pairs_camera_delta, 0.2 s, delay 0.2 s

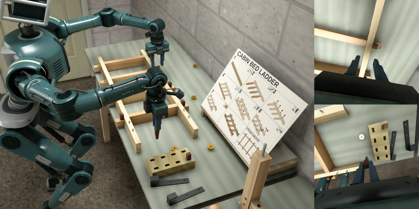R -1 77 1219, 1 80 60, 34 56 -75, 14. L 1 -210 1688, 0 80 60, 94 -21 27, 39. Base. Camera 964, 0 -80 -60

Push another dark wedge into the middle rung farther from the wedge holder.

R: position x=-48 y=-55 z=+68 rotation rx=+0.3 ry=-0.2 rz=+0.3 grip=-14 | L: position x=+0 y=-1 z=+1 rotation rx=+0.1 ry=-0.1 rz=+0.1 | base forward=+0 left=+0 turn_left=+0.0
